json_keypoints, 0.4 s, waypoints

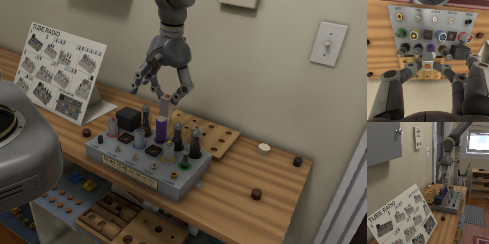R 529 144 223, 3 7 -100, -34 94 5, 23, tips 0 -25 175, 30 95 176, 0 21 177, -30 103 174. Base. Camera 53 -463 610, 57 63 -52, 77 -63 7
{"arm": {"points": [524.8, 135.6, 343.0, 536.3, 123.7, 222.1, 521.5, 164.4, 224.5], "thumb": [0.0, -25.4, 174.8], "index": [30.3, 95.2, 176.4], "middle": [0.0, 21.2, 176.7], "ring": [-30.3, 102.8, 173.5]}, "base": [0.0, 0.0, 0.000]}

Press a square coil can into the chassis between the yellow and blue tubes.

{"arm": {"points": [477.2, 122.6, 285.4, 485.7, 117.5, 165.0, 476.2, 144.5, 166.6], "thumb": [0.0, -4.1, 166.7], "index": [30.3, 95.0, 176.5], "middle": [0.0, -11.1, 161.5], "ring": [-30.3, 108.0, 170.0]}}
